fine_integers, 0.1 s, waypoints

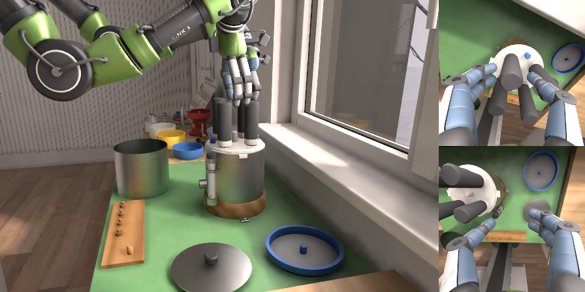R 625 -146 345, 11 5 -99, 10 -99 -4, 55, tips 0 -37 146, 12 35 146, -12 35 146. L 699 35 302, 0 0 -100, 29 -96 0, 50, tips 0 35 145, 12 -32 146, -12 -33 146. Base. Camera 450 -850 452, 18 94 -29, 98 -19 -1
62489,-14618,34539,-30866,-1492,-1683,5472,0,-3655,14550,1152,3513,14632,-1151,3542,14638,69856,3529,30192,31061,4664,-31,5034,0,3458,14517,1152,-3248,14606,-1151,-3325,14630,0,0,0

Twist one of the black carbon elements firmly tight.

62499,-14580,34575,-30951,-1345,-1708,5493,0,-3712,14596,1152,3509,14652,-1151,3483,14681,69896,3522,30829,31061,4650,-21,5461,0,3719,14544,1152,-3503,14601,-1151,-3594,14629,-38,29,1
